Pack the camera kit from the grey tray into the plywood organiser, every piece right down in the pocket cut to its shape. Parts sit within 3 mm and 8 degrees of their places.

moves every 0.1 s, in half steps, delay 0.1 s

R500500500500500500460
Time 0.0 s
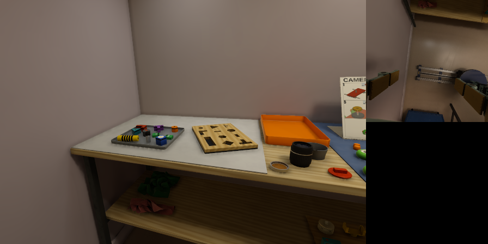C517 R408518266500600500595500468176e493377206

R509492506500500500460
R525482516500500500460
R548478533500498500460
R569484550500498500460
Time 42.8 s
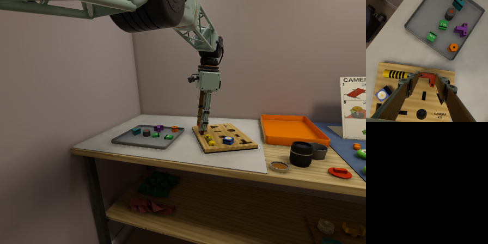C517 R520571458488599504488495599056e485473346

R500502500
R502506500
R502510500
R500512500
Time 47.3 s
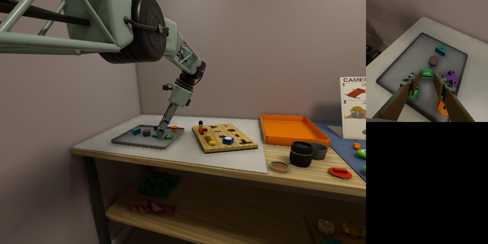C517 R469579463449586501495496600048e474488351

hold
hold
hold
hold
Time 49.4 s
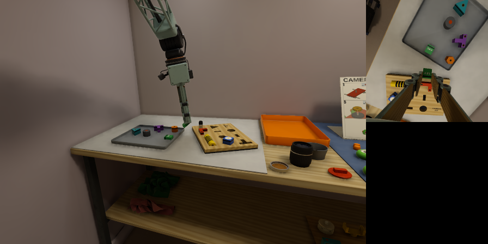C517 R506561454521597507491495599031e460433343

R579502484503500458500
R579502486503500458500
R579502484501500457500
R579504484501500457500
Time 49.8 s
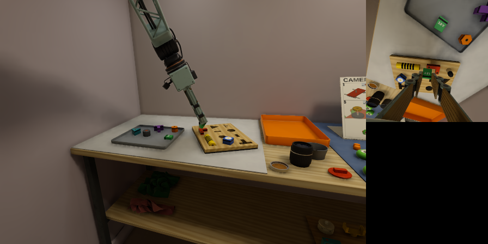C517 R523562450548587509489496599031e458432343

R579506484503500458500
R579508484503500458500
R579510486503500458500
R574516488503500460500
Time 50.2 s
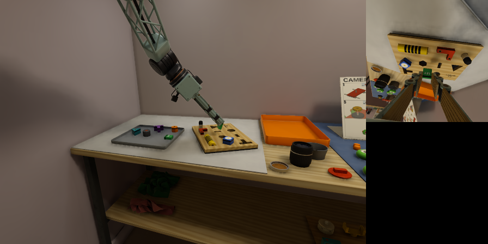C517 R540563447570570510488498599031e458437345

R564522489502500464500
R547526492501500469500
R528528496500500480500
R511528498502500490500
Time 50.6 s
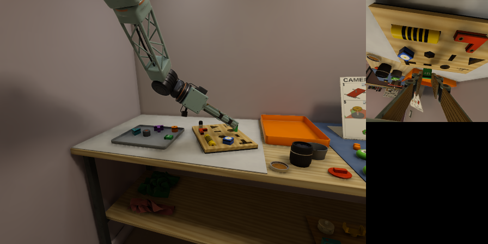C517 R552568444584553510488500599031e459448348

hold
R500506500
hold
R500502500
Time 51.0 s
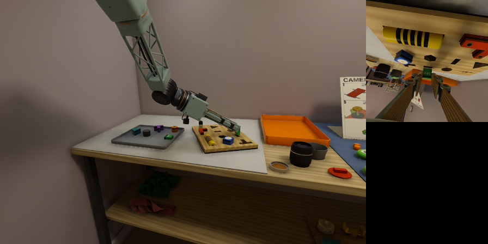C517 R552571444586551511487500599031e459450349

hold
R500500500
R500502500500498500500
R498506498504496499500
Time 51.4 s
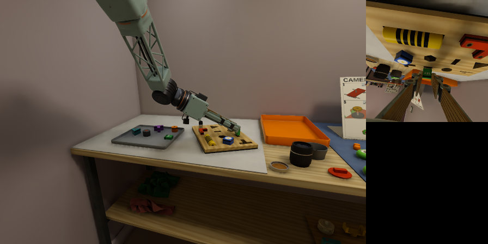C517 R552571444585551511488500599031e459450349

R498510498506494499500
R498510498
R500512500500498502500
R500512500
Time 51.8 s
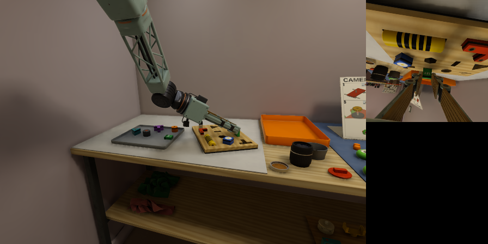C517 R552573444585550515484497599031e460449349

R500512500
R500510500
R500510500
hold
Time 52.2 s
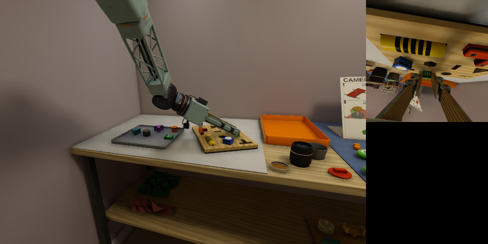C517 R552576444585551515484497599031e460450349

hold
hold
R500502500500500500510
R500502500500500500507
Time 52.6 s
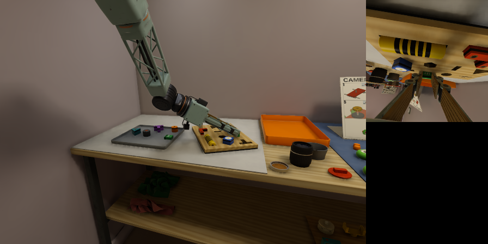C517 R552576444585550515484497599031e460451349

hold
R502500500
hold
hold
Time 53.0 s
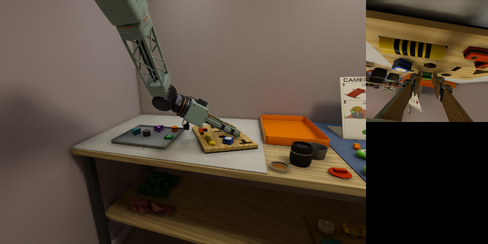C517 R552576444585550515484497599038e460451349

hold
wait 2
R498478500500502500510
R492458500500502502500
R464448505501506506500
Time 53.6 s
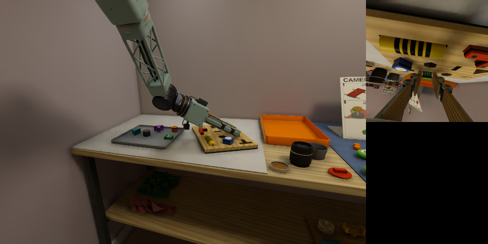C517 R552573444585550515485497599038e460448348

R437456509500510510500
R411466513498514510500
R401480513498516510500
R397494514500514510500
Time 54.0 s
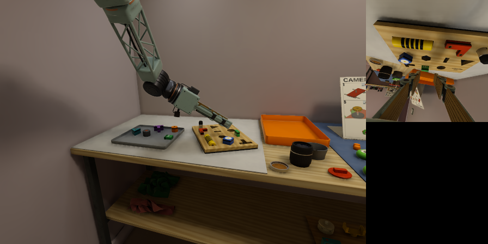C517 R537564446582556509492496600048e449443349

R397496512500514510500
R397498514498516510500
R397504514498516510500
R397502512498516510500
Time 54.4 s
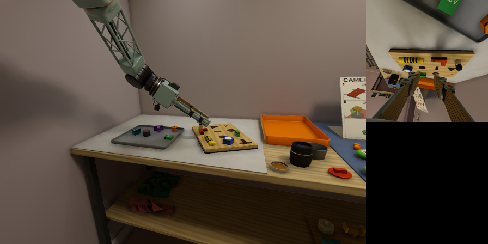C517 R515563449578562500503496600048e437446351

R397500512498516508500
R399504515498516508500
R399510515498516508500
R403516514498514508500
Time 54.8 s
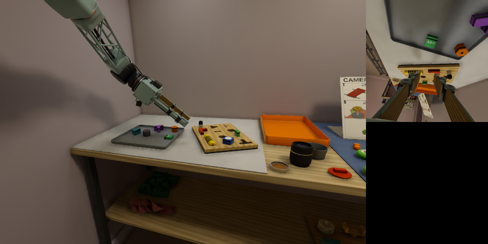C517 R492563453574567491514497599048e426456355

R410526511497514505500
R430538509497512503500
R456544507499510504500
R477538501500508502500
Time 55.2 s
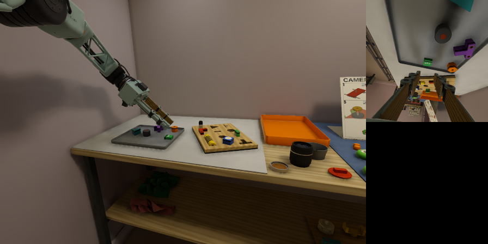C517 R475569455569570483524499597048e419472358

R492528500
R498518500500502500500
hold
hold
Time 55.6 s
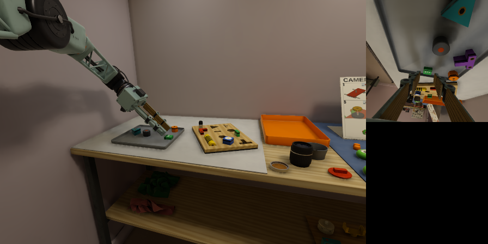C517 R473574455568570481527500596048e418478359

R500516502
R500528502
R500530500
R500516500500500500500
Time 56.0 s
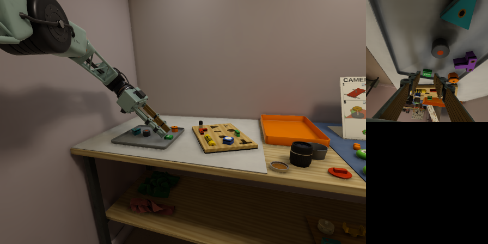C517 R473578455568571481527500596048e418482359

hold
R500504500
R500500500500500500479
hold
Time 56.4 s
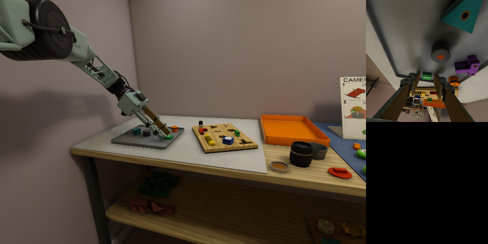C517 R473579455568571481527500596048e418484359

hold
hold
hold
hold
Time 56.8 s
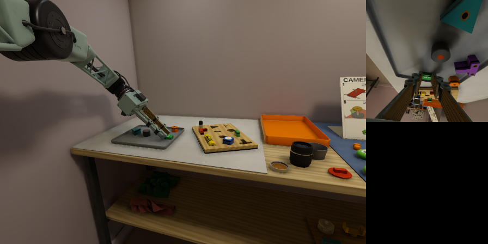C517 R473579455568571481527500596031e418484359

hold
R500500500500500500494
hold
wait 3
R502490500507502504500
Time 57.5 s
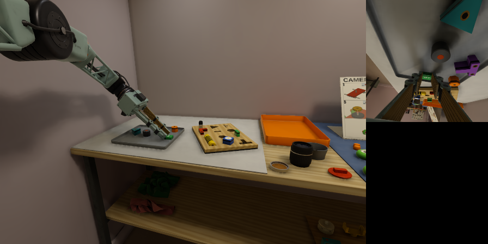C517 R473579455568571481527500596031e418484359

R504478499515506505500
R509462498522508511500
R515456499527510516500
R526454495530512521500
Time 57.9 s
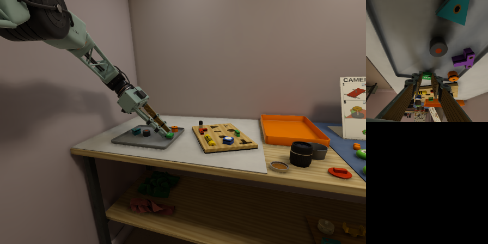C517 R474574455565575487532489594031e421462356

R535460497532514521500
R541466499532514521500
R545470500532514521500
R549478500530514521500
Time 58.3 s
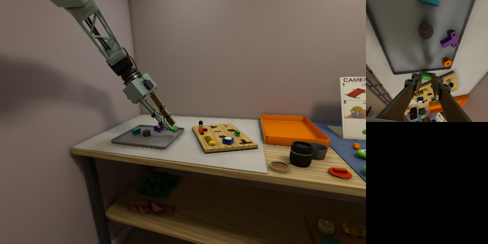C517 R482566455554584501543471585031e432438349

R551482501530514523500
R551488501530514523500
R553490499530514523500
R553494499528514522500
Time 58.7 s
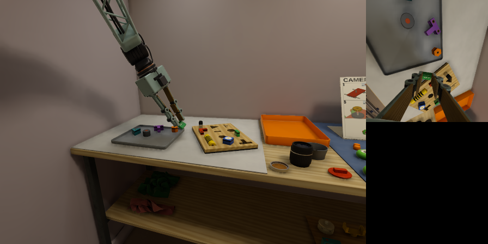C517 R492563455544589513556461574031e442427343

R553498499527514524500
R553498501527514524500
R553500501527514526500
R553502501525514526500
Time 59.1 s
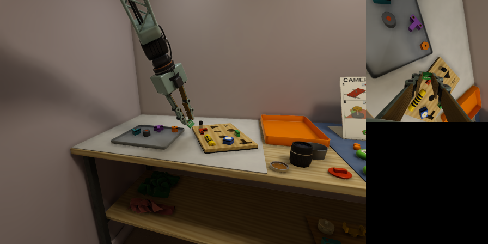C517 R505562455530591530572458555031e458417335

R553500499525514526500
R549502500524512524500
R543502499520510523500
R536504502516508520500
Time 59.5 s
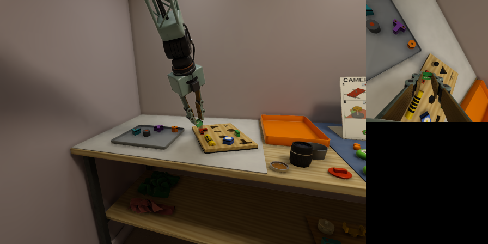C517 R516562455518588544584463540031e471415330

R533504501515508518500
R531504501513508515500
R531504501513508517500
R530502502513508517500
